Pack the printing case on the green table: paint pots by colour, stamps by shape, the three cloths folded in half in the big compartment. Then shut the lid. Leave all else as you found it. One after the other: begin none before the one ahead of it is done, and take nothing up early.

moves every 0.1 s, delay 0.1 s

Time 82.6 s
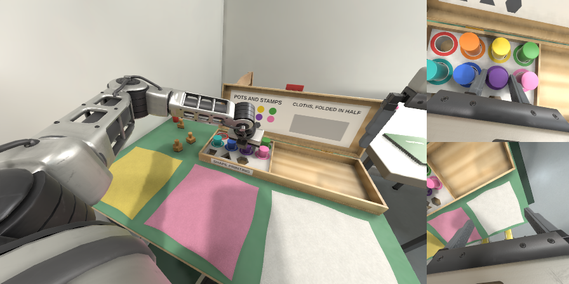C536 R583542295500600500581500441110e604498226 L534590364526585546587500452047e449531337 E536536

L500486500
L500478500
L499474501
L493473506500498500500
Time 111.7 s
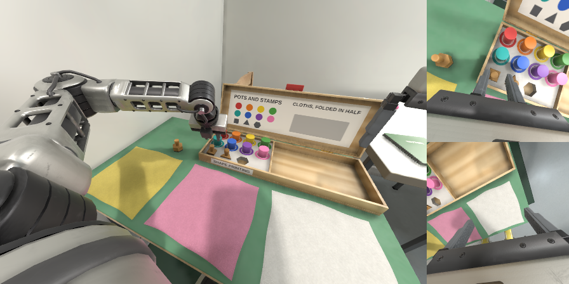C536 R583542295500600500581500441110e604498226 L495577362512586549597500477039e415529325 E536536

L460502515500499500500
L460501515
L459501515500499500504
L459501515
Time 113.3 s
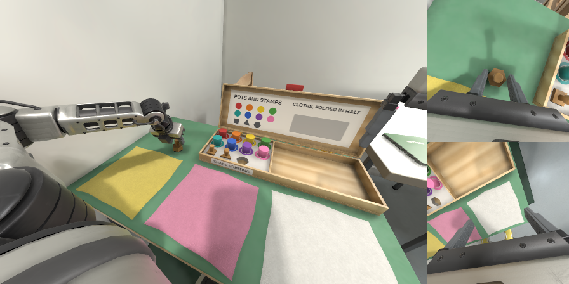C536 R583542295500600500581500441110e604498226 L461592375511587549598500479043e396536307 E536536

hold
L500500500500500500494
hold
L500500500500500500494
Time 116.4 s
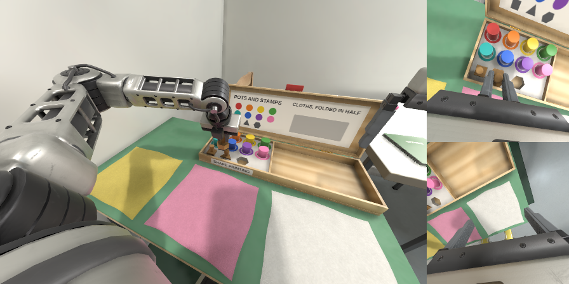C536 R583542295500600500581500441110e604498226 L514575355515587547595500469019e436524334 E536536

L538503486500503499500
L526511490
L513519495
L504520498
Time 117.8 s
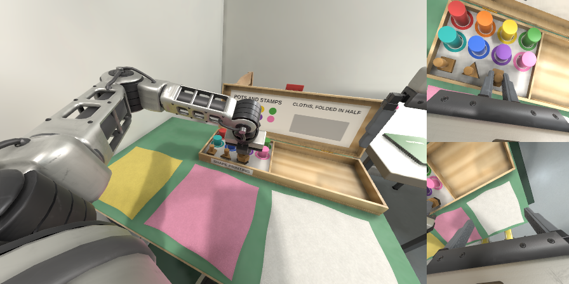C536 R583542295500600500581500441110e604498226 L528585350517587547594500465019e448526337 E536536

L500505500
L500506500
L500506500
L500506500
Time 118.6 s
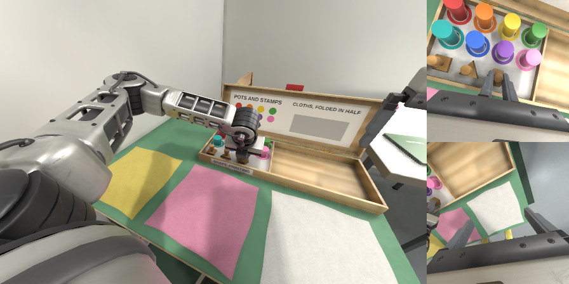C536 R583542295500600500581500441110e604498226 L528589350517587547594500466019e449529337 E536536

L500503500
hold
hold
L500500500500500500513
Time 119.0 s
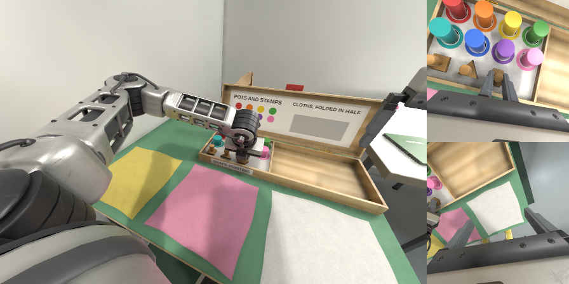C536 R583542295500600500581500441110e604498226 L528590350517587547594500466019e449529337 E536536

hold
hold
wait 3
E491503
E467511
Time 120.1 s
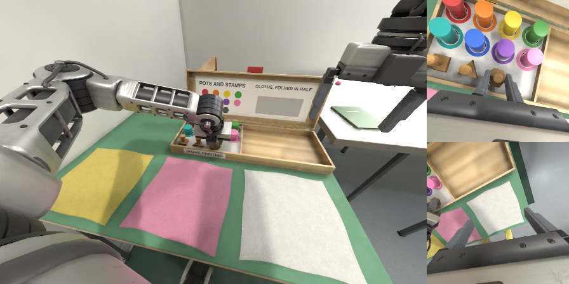C541 R562540315500600500594500465110e600496255 L494588354504587550600500492032e421527320 E520541

E435522
hold
hold
hold
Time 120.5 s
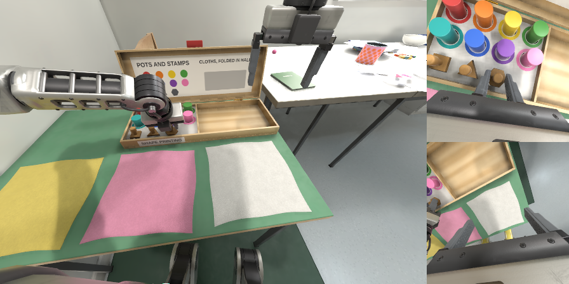C547 R535538330500600500600500492110e589494283 L460586349490587549598500520032e399525296 E504547

hold
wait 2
R504503498500500500497 L500494500
R509506496500500500492 L500487500
R513508494500501500500 L501479499
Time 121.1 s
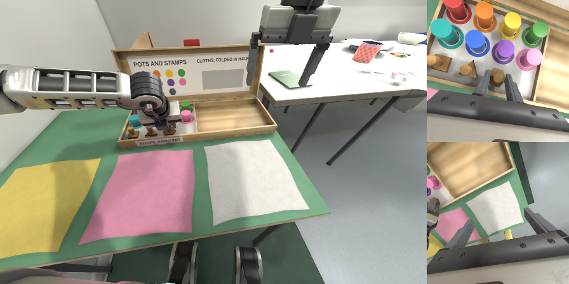C547 R536539330500600500600500493102e589494283 L459585348490587549598500521032e399525295 E504547

R515510492500502500496 L502475498499501500500
R515513491500505500500 L504475496499505501500e501486498
R514515491500508500496 L508480493498509502504
R510514492499511500500 L512489489497512503500
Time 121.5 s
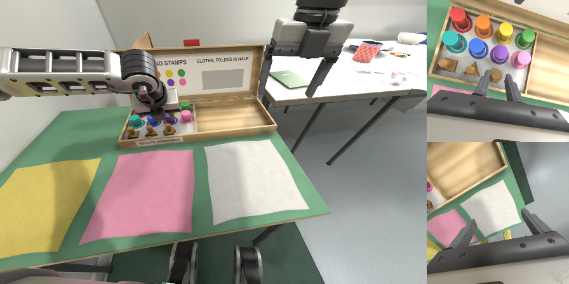C547 R543545326500600500599500486094e597497280 L461574347492587548599501514036e398519294 E504547

R506513494499513501497 L514498486496515503500
R504513494499514501500 L515502484495517503500
R504513494500515500497 L516502484495517503504
R504513494500515500500 L516502484495517503500
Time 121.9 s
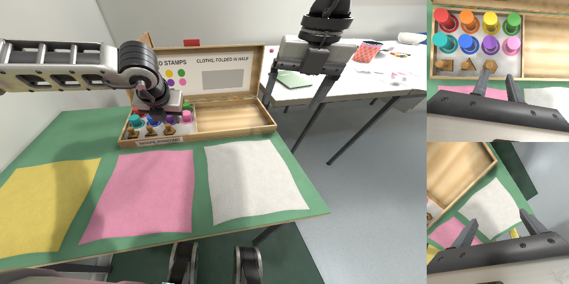C547 R545550323499600499594501466088e601499278 L467574340499590543599506490040e399518295 E504547

R504512495499515501497 L516502484495517503500
R504512495499514501500 L516502483495517503500
R504513494500514500496e505500495 L516502483496517503505
R503513494500515500500 L515502484496517503500
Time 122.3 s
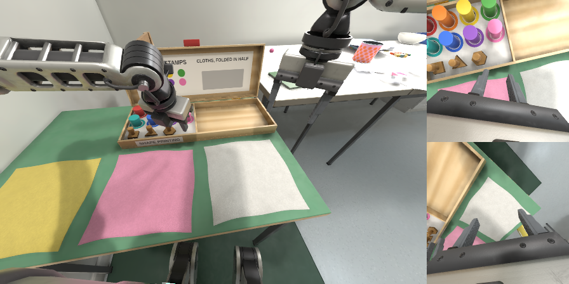C547 R547556321498600499584501446081e603500276 L474575333505593537593509465045e401518296 E504547

R503512494499515501497 L515502484495517503500e507495504
R504513494499514501500 L515502484495517503500
R504513494500514500497 L515501483495517503504
R503513494500514500500 L515502483495516503500
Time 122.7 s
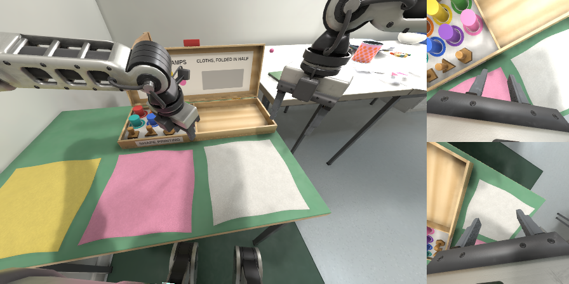C547 R548561318497600499571501429075e606502274 L480575326508595528581510442049e405516298 E504547

R503512494499515500497 L515502483495516503500
R504513494499515501500 L515502484496517503500
R504513495500514501497 L514502484496517503505
R504513495500514500500 L514502483495517503500
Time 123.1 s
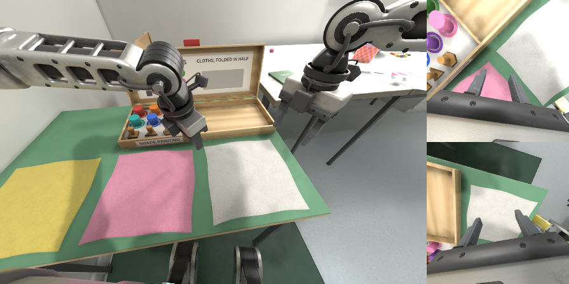C547 R550567316496600499554501416069e608504273 L487576319510597520564509423054e410516301 E504547

R504512494499515500496e504500496 L514501483495517503500
R504512494499515501500 L514501484495517503500
R503512494500514501497 L515502484495516503504
R503514494500514500500 L515502483495516503500
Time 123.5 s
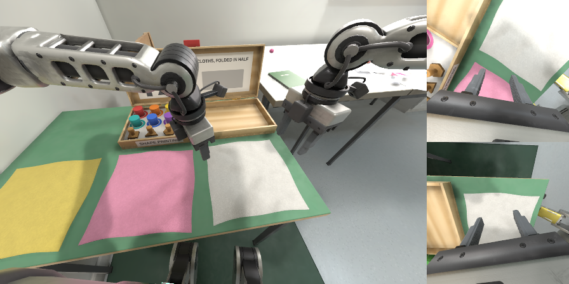C547 R551572313495600499534501406062e610505271 L493577312509599510542506410058e416517304 E504547

R504514495500514500500 L514502483496517503500
R503517496500512500500 L513504485496516503500
R501521496499509500500 L512509487496514503500
R499528497499506500500 L510519490497510502500
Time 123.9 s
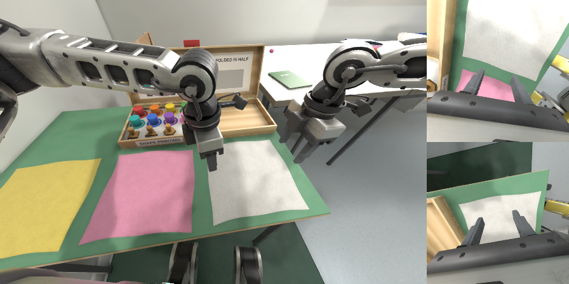C547 R552580311495600499517500401062e612508271 L499579305506600502520501402058e423518307 E504547

R497532498500503500497e497509508 L508529494498506501503
R497531499e496508508 L506532498499503500500e509514505
R497526500 L504530500
R498519500 L502524500
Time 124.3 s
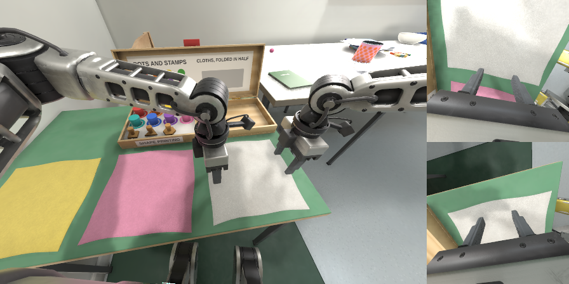C547 R551592311495600499514500401059e610511275 L501591304505600500514500401061e428524309 E504547

R498514500 L501518500
R499507500 L501509500
R500502500
L500500500
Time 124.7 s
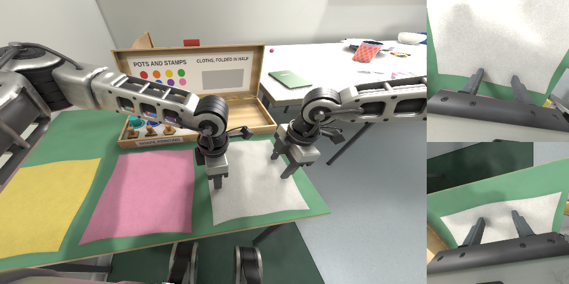C547 R551596311495600499515500401059e610513276 L502596304505600500514500401061e428526309 E504547

hold
R500500500
R500501500 L500501500
R500503500 L500502500
R500503500
R500503500 L500501500
R500503500 L500501500
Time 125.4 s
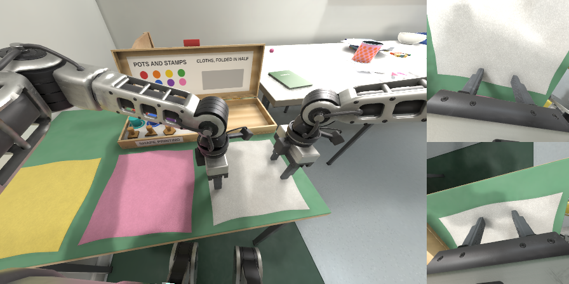C547 R551597311495600499515500401059e609513276 L502597304505600500514500401061e428527309 E504547

R500503500
L500502500500500500497
L500502500500500500509
hold
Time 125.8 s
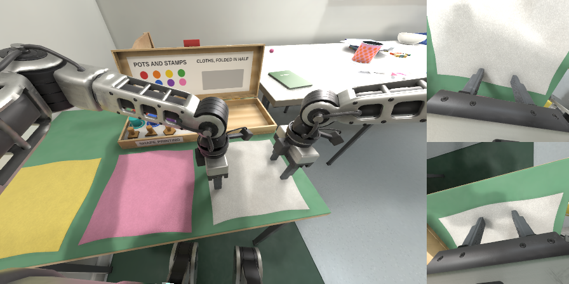C547 R551597311495600499515500401059e609513277 L502597304505600501514500401059e428527309 E504547

R500503500500500501494 L500502500500500500494
hold
R500502500
R500502500500500500497 L500502500500500500497
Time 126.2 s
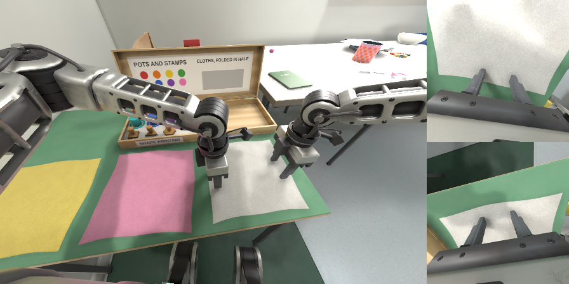C547 R551597311495600499515500401054e610514276 L502597304505600501514500401054e429527309 E504547

hold
hold
R500502500500500500494 L500502500500500500494
hold
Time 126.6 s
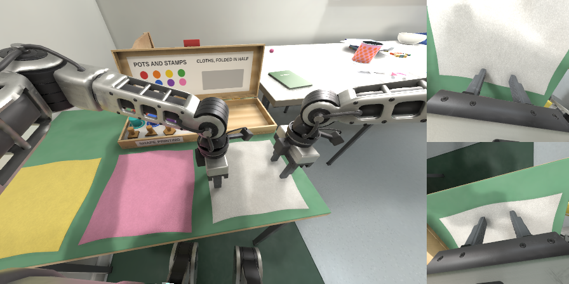C547 R551597311495600499515500401052e610514276 L502597304505600501514500401052e429527309 E504547

R500502500500500500492 L500502500500500500492
hold
R500503500500500500491 L500502500500500500492
hold
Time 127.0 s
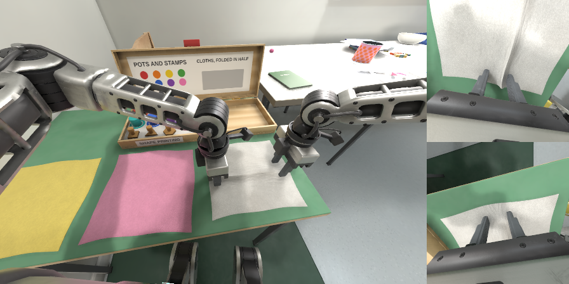C547 R551597311495600499514500401039e610513276 L502597304505600501514500401039e429527309 E504547

R500502500500500501492 L500502500500500500492
hold
R500502500500500500492 L500502501500500500492
hold
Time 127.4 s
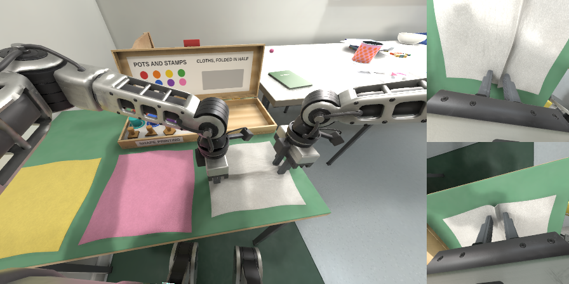C547 R551597311495600499514500401023e610514276 L502597304505600501514500401024e429527309 E504547

R500503500500500500493 L500502501500500500492
hold
R500502500500500500495 L499503501
hold
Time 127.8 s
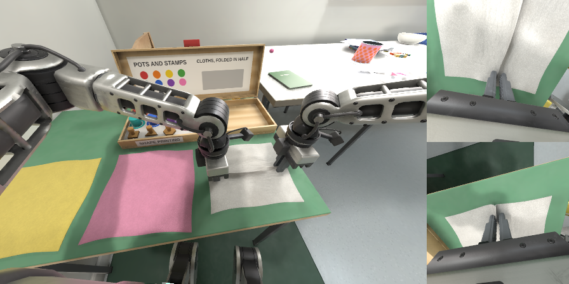C547 R550597311495600499514500401008e610514276 L502597304505600501514500401009e429527309 E504547

R500503500
hold
L499502501
hold
hold
L499503501
hold
hold
hold
hold
L499502501
hold
R500502500
L499503501
hold
R500503500
hold
hold
hold
hold
L499502501
hold
hold
L499503501
hold
hold
hold
hold
hold
hold
L499502501
hold
hold
R500502500 L499503501
hold
hold
R500503500
hold
hold
L499502501
hold
L499503501
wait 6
L499502501
hold
hold
R500502500 L499503501
hold
hold
hold
hold
hold
L500500500
hold
L500501501500500500495
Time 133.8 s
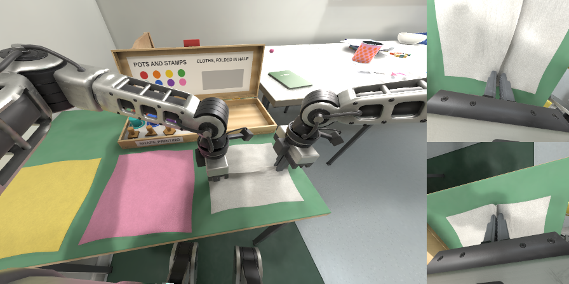C547 R550597311495600499514500401002e610514276 L502597303505600501514500401008e429527309 E504547

hold
hold
L500500501500500500504
hold
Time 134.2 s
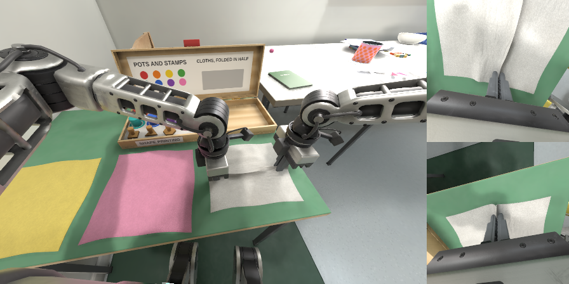C547 R550597311495600499514500401002e610514276 L502597303505600500514500401003e429527309 E504547

L500501500
hold
hold
R500500500 L500500500
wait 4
L500500500500500500495
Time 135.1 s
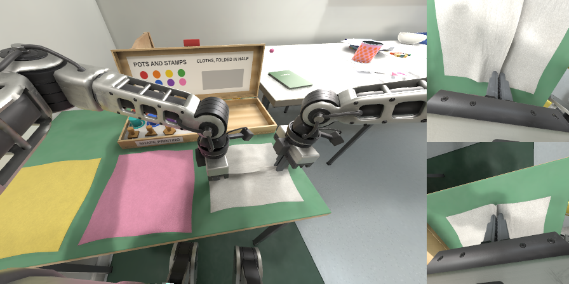C547 R550597311495600499514500401002e610514276 L502597303505600500514500401003e429527309 E504547

hold
hold
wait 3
R500498500 L500498500
R500494500 L500494500
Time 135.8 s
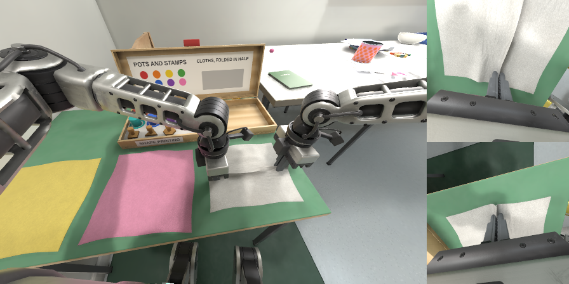C547 R550597311495600499514500401002e610513276 L502597303505600500514500401003e429527309 E504547

R500490500 L500490500
R500486500 L500487500
R500482500 L499483500
R501480500 L499480500
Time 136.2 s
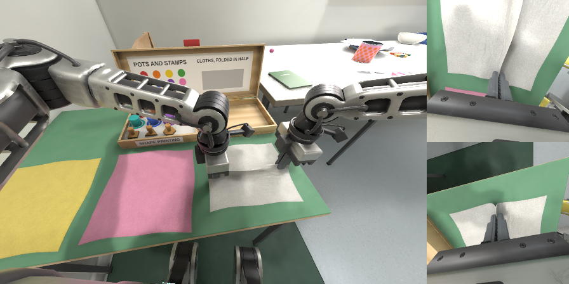C547 R550593311495600499514500401002e610512275 L502593303505600501514500401003e428525309 E504547

R501479499 L499479501
R501479500 L500478501
R500479501 L499479501
R500479501 L499479501
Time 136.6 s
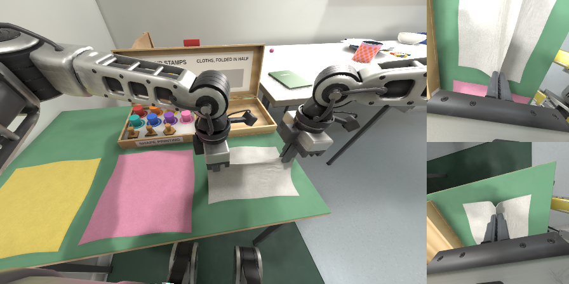C547 R551583311495600499514500401002e611508272 L502583304506600501514500401003e427519308 E504547

R500479502 L499479502
R500479503e498488496 L499479503
R500479504 L499479503
R500479504 L499480504
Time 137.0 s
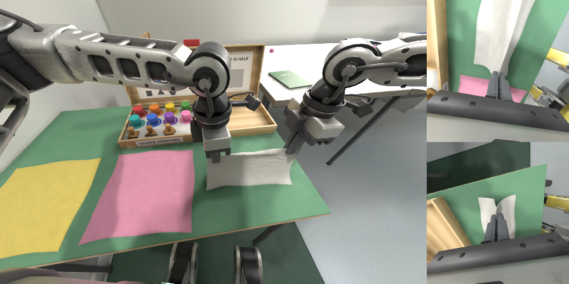C547 R551575311495600499514500401002e611505271 L501575304506600501514500401003e426516307 E504547

R500479504 L500480505
R500479505 L499480505
R499479505 L499479504
R499480505 L499480504
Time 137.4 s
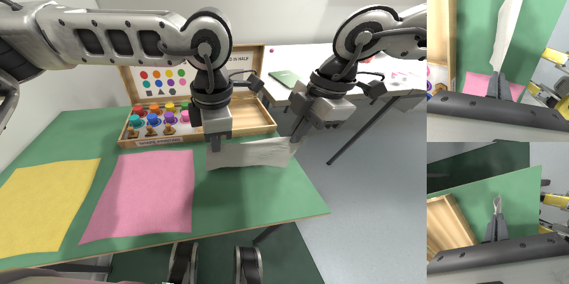C547 R550566313495600499514500401002e610502270 L501566306506600501514500401003e426512306 E504547

R500483504 L499482505
R500485504 L499485503
R500489502 L499489502
R500492502 L500492502
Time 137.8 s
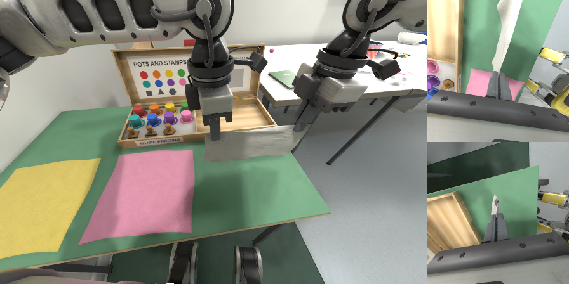C547 R550558315495600499514500401002e609500270 L501558308506600500514500401003e426509305 E504547

R500496501
hold
hold
hold
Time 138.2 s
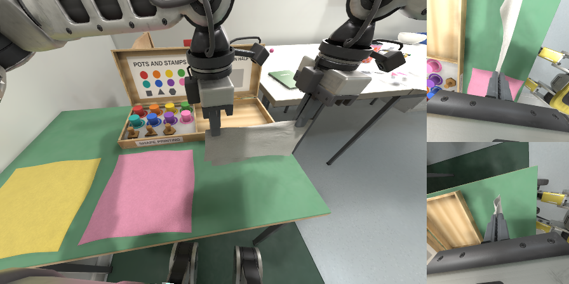C547 R550556316495600499514500401002e608499270 L501556309505600500514500401003e426508305 E504547

hold
hold
hold
hold
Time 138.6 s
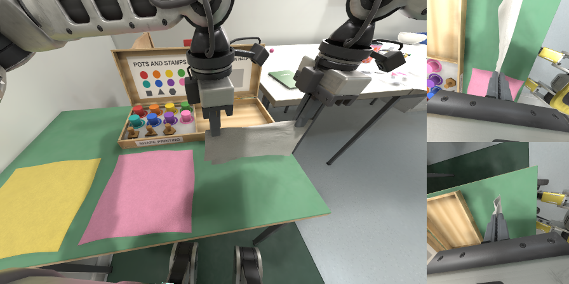C547 R550556316495600499514500401002e608499270 L501556309505600501514500401003e426508305 E504547

hold
hold
hold
hold
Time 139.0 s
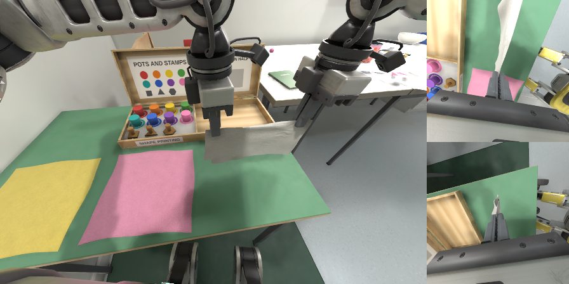C547 R550556316495600499514500401002e608499270 L501556309505600500514500401003e426508305 E504547

hold
hold
hold
hold
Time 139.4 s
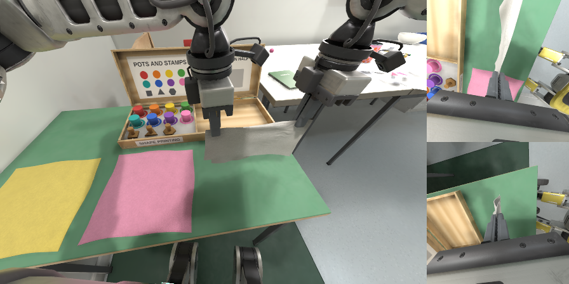C547 R550556316495600499514500401002e608499270 L501556309505600500514500401003e426508305 E504547

hold
hold
hold
hold
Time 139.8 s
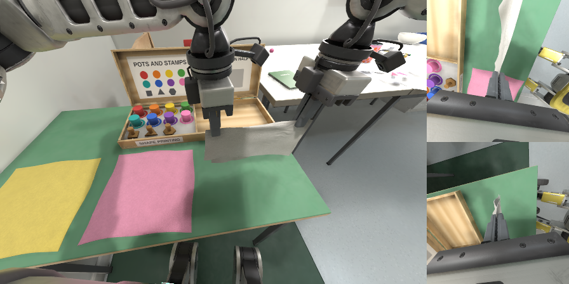C547 R550556316495600499514500401002e608499270 L501556309505600501514500401003e426508305 E504547

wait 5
R500499504 L499499504501500501500
R499498509501500500500 L498498509502500501500
R499497514502500500500 L498497514502500500500
R498497519503500500500 L497496518503500500500
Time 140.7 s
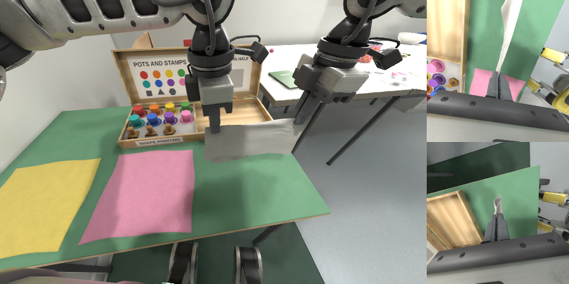C547 R550556318495600500514501401002e608499271 L500556311505600502514502401003e426508305 E504547

R498495524504501501500e491496507 L497495524504500501500e500495498
R497494528505501501500 L496494528505500501500
R497494529506500501500 L496493529505500501500
R497495530506500500500 L496494529505500501500
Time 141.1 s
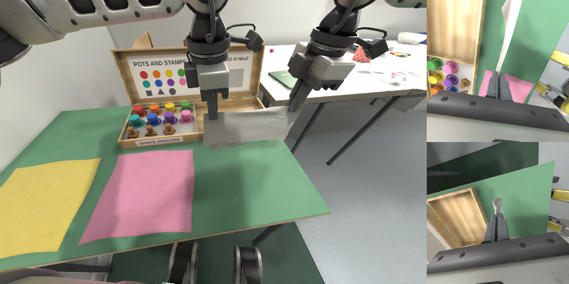C547 R548553330493600507514508401002e603498275 L499553323504600509514508401003e426506305 E504547

R498495530505500500500 L496495530506500501500
R497496530505500501500 L496496530506500501500
R497498530506500501500 L496497530506500501500
R497498530507500501500 L495499530506500501500
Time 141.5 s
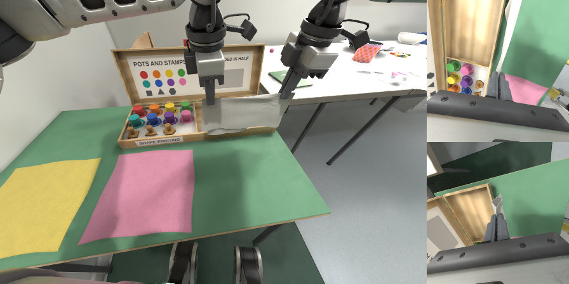C547 R547551341492599513514514402002e599498279 L498551334503599516514515402003e427506305 E504547

R496499530507500500500 L495500530507500501500
R496500531507500500500e487500510 L495501530507500501500
R497501530506500501500 L495501530506500501500
R497501530507501501500 L495501531506500501500
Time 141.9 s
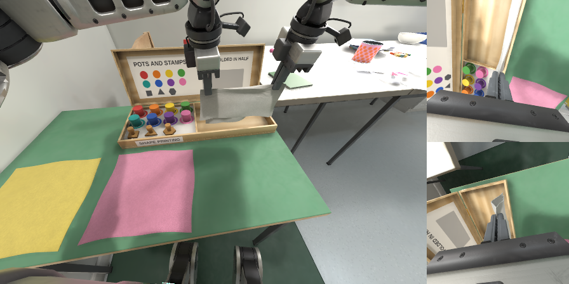C547 R545551354492597522514523404002e594499283 L496551347502597525513524404003e429507305 E504547

R496501531507501501500 L495501531507500502500
R496501531507500501500 L495500530507500501500
R497500531507500501500 L495500530507500501500
R497501530507500500500 L496501530507500501500
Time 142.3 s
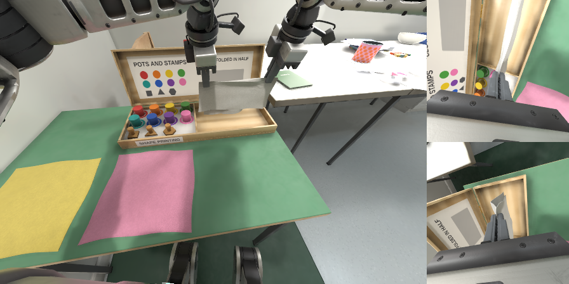C547 R544552367490594531513532406002e589502288 L494551360501594533513533406003e431508306 E504547

R497502530506500500500 L496502530507499501500
R497503529506500501500 L495503530506499501500
R497506527506500501500 L495506527505500501500
R497509525505500500500 L496510524505500501500
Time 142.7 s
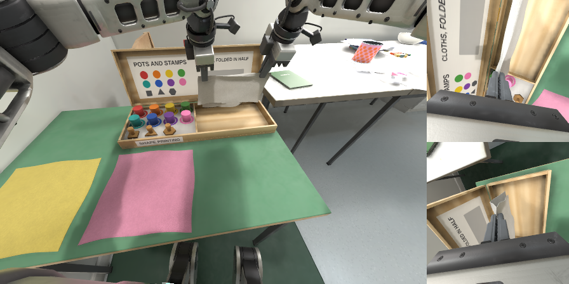C547 R542553379489591539513540409002e582505293 L492552372499591541513541410003e434510307 E504547

R498512520504501500500 L497513520504500501500
R499513515 L498513515
R500511510502500500500 L499511510502500500500
R500509506 L498509506
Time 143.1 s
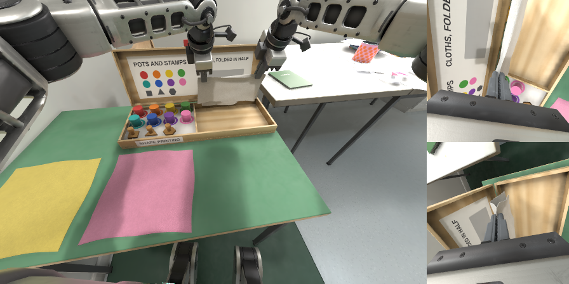C547 R541558387489589543512544411002e576510297 L491557380498589545512545411003e437513309 E504547

R501505503 L499505503
hold
hold
hold
